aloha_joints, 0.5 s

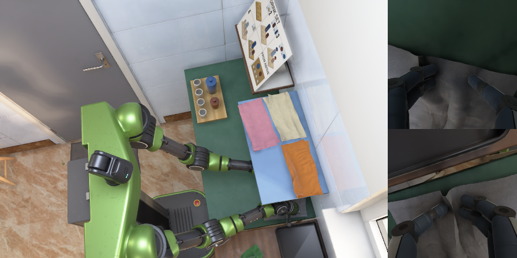R joints -15 25 56 -24 -47 -142, 653 -103 16, -1 0 -100, -98 21 1, 18, tips 0 -16 144, 12 21 146, -12 17 146. L joints -15 24 57 -17 -44 -153, 657 91 22, 0 0 -100, 100 7 0, 49, tips 0 34 145, 12 -33 147, -12 -33 147. Torso joints 678. Base. Camera 366 -329 1825, -6 40 -91, 98 -16 -13
[-0.260, 0.427, 0.993, -0.301, -0.770, -2.663, 0.39, 0.000, 0.034, 0.145, 0.012, -0.033, 0.147, -0.012, -0.033, 0.147, -0.258, 0.430, 0.973, -0.415, -0.814, -2.473, 0.14, 0.000, -0.016, 0.144, 0.012, 0.021, 0.146, -0.012, 0.017, 0.146, 0.678, 0.000, 0.000, 0.000]

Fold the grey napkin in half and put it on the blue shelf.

[-0.261, 0.429, 0.984, -0.306, -0.764, -2.656, 0.41, 0.000, 0.035, 0.145, 0.012, -0.034, 0.147, -0.012, -0.034, 0.146, -0.257, 0.432, 0.957, -0.418, -0.801, -2.469, 0.16, 0.000, -0.020, 0.145, 0.012, 0.018, 0.146, -0.012, 0.018, 0.146, 0.678, 0.000, 0.000, 0.000]
